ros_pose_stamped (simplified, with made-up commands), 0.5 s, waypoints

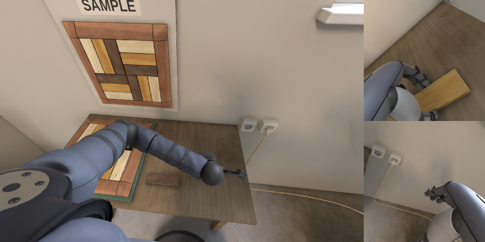R 380 -360 386, 0 0 -100, 100 0 0, 96, tips 15 -12 123, 21 106 124, 4 106 125, -13 107 122, -28 104 102. L 445 47 17, 2 1 -100, -95 -31 -2, 44, tips 15 -15 125, 24 -74 126, 7 -74 126, -10 -40 66, -22 -39 59. Base. Head 24 47. Camera 123 32 655, 62 28 -73, 41 -91 0
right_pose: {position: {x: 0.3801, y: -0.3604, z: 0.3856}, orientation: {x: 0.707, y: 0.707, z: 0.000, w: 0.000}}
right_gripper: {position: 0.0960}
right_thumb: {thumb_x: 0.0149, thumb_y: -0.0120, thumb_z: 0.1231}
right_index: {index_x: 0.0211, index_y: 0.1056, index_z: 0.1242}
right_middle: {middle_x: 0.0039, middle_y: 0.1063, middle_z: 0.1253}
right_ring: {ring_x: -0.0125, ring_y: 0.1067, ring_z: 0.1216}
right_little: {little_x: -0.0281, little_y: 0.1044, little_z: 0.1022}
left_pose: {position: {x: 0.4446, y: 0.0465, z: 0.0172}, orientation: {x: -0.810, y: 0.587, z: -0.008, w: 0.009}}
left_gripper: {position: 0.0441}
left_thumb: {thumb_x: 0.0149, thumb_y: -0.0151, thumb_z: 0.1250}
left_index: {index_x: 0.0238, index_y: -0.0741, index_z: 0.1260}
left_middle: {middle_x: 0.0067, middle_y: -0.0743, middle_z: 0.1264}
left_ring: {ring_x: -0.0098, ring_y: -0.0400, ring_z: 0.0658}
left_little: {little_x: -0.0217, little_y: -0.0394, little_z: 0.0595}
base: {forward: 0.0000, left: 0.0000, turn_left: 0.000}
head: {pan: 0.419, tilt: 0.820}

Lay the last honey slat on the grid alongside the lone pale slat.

right_pose: {position: {x: 0.3804, y: -0.3602, z: 0.3855}, orientation: {x: 0.707, y: 0.707, z: 0.000, w: 0.000}}
left_pose: {position: {x: 0.4441, y: 0.0515, z: 0.0449}, orientation: {x: -0.810, y: 0.587, z: -0.007, w: 0.009}}
left_gripper: {position: 0.0259}
left_thumb: {thumb_x: 0.0174, thumb_y: -0.0480, thumb_z: 0.1165}
left_index: {index_x: 0.0226, index_y: -0.0583, index_z: 0.1226}
left_middle: {middle_x: 0.0061, middle_y: -0.0581, middle_z: 0.1206}
left_ring: {ring_x: -0.0098, ring_y: -0.0400, ring_z: 0.0610}
left_little: {little_x: -0.0201, little_y: -0.0394, little_z: 0.0553}
